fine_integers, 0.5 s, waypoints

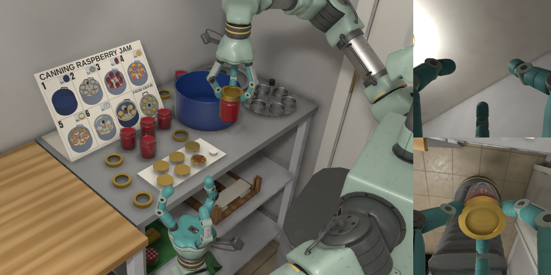R 460 -75 387, 0 0 -100, -55 -84 0, 52, tips 0 -33 146, 29 18 146, -30 18 146. L 327 282 374, 0 1 100, -5 -100 1, 72, tips 0 44 147, 38 -23 146, -39 -22 146. Base. Camera 13 773 926, 42 -70 -58, -83 -55 6
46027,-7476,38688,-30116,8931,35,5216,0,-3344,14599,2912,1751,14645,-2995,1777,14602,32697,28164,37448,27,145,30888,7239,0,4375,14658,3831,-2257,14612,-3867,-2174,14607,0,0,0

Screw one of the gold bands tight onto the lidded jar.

41159,992,46660,-30910,-5883,49,3700,0,-1965,14185,882,733,13914,-1003,750,13889,36789,12804,37542,-41,40,28248,7188,0,4354,14655,3801,-2248,14609,-3845,-2152,14606,-1,-2,0
